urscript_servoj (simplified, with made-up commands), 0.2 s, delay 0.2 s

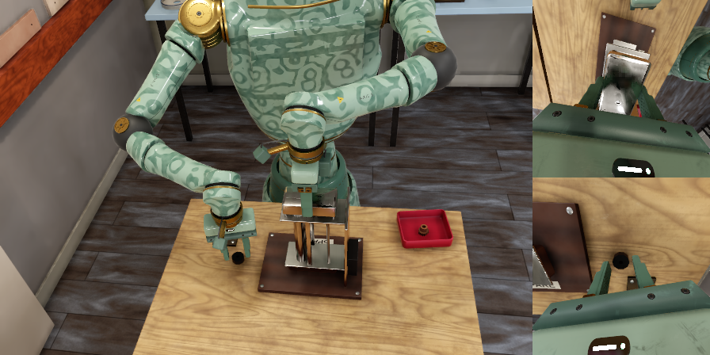R joints 57 41 -66 98 94 -107 -97, 472 -219 30, 0 1 -100, 3 -100 -1, 39. L joints 98 1 -88 72 125 -112 5, 509 -46 217, 0 0 -100, -98 22 0, 58. Torso joints 300. Camera 1248 -108 955, -74 -2 -67, 6 99 -10
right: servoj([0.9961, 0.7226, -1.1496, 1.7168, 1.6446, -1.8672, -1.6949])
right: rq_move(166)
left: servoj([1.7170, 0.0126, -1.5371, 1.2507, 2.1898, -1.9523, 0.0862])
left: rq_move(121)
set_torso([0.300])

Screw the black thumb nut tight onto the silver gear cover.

right: servoj([0.9797, 0.7114, -1.1526, 1.7001, 1.6102, -1.8483, -1.7492])
left: servoj([1.7022, 0.0136, -1.5408, 1.2538, 2.1699, -1.9397, 0.0824])
left: rq_move(134)
